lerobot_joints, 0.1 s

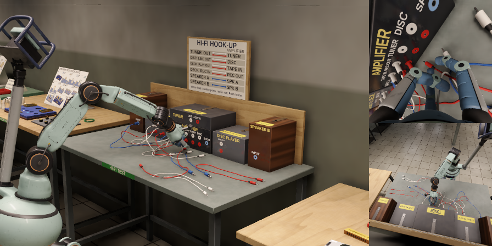R joints 26 22 84 57 31 109, 674 -213 44, 71 6 -70, -70 -7 -71, 28, tips 0 28 103, 17 10 146, -16 9 147. Torso joints 44. Base. Camera -935 -1950 745, 66 71 -24, 73 -68 0
{"j1.pos": 26.3, "j2.pos": 21.5, "j3.pos": 84.5, "j4.pos": 56.7, "j5.pos": 31.5, "j6.pos": 109.2, "grip.pos": 20, "thumb_x.pos": 0.0, "thumb_y.pos": 28.2, "thumb_z.pos": 102.5, "index_x.pos": 16.8, "index_y.pos": 9.6, "index_z.pos": 146.3, "middle_x.pos": -15.9, "middle_y.pos": 9.3, "middle_z.pos": 146.6, "t1.pos": 43.8, "forward.pos": 0.0, "left.pos": 0.0, "turn_left.pos": 0.0}

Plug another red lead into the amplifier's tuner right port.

{"j1.pos": 29.9, "j2.pos": 22.4, "j3.pos": 82.2, "j4.pos": 59.2, "j5.pos": 43.3, "j6.pos": 97.4, "grip.pos": 20, "thumb_x.pos": 0.0, "thumb_y.pos": 28.1, "thumb_z.pos": 102.5, "index_x.pos": 17.0, "index_y.pos": 9.5, "index_z.pos": 146.2, "middle_x.pos": -16.2, "middle_y.pos": 9.4, "middle_z.pos": 146.7, "t1.pos": 43.8, "forward.pos": 0.0, "left.pos": 0.0, "turn_left.pos": 0.0}
